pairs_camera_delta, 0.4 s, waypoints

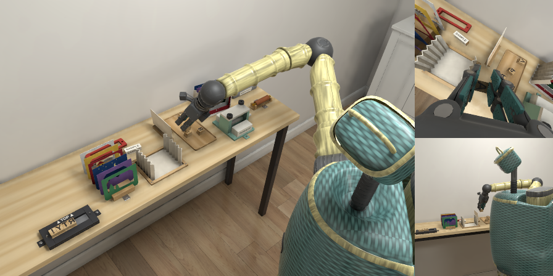R -88 -63 1545, -46 40 79, 58 -54 61, 25. Base. Camera 1179, 6 -73 -68

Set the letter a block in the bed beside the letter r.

position x=-105 y=+55 z=-96 rotation rx=+0.7 ry=-16.5 rz=-15.1 grip=-5 | base forward=+0 left=+0 turn_left=+0.0
